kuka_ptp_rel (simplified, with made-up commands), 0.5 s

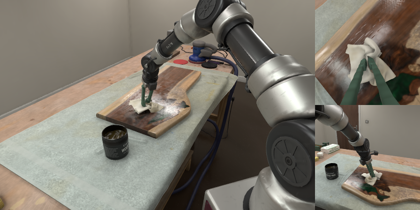R joints 95 62 26 77 136 -30 31, 163 -709 973, 6 -35 -94, -99 -16 0, 3. Torso joints 341. Camera 357 152 1483, -25 -82 -51, -96 28 1

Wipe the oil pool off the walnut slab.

PTP_REL {A1 0.61, A2 -1.53, A3 -0.64, A4 3.18, A5 -0.53, A6 1.78, A7 1.04}
GRIP(0.0)
